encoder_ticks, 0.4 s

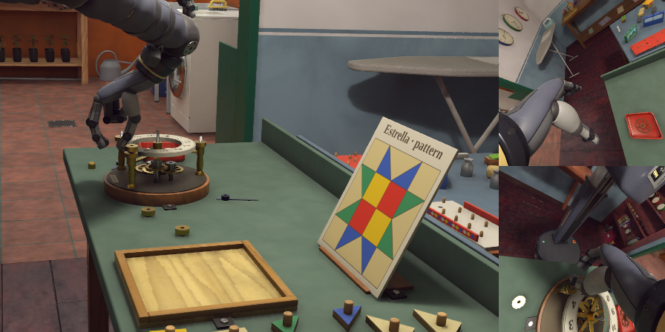R joints 96 69 -115 102 124 -84 -112, 370 -323 908, -1 0 -100, -74 67 1, 21, tips 27 35 122, 23 70 125, 6 70 125, -10 40 66, -21 39 60. L joints 84 6 -61 78 43 -98 57, 629 -25 1110, 0 0 -100, -100 0 0, 96, tips 15 12 123, 21 -106 124, 4 -106 125, -13 -107 122, -28 -104 102. Torso joints 696. Base. Camera -135 -1465 1230, 55 79 -28, 83 -56 5
3142,2832,743,3213,3463,1094,769,21,27,35,122,23,70,125,6,70,125,-10,40,66,-21,39,60,3005,2114,1355,2931,2536,929,2694,96,15,12,123,21,-106,124,4,-106,125,-13,-107,122,-28,-104,102,696,0,0,2048

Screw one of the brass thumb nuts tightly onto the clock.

3149,2822,730,3138,3473,1065,704,36,5,18,124,23,70,125,6,70,125,-10,40,66,-21,39,59,3006,2108,1353,2917,2535,935,2689,96,15,12,123,21,-106,124,4,-106,125,-13,-107,122,-28,-104,102,696,0,0,2049
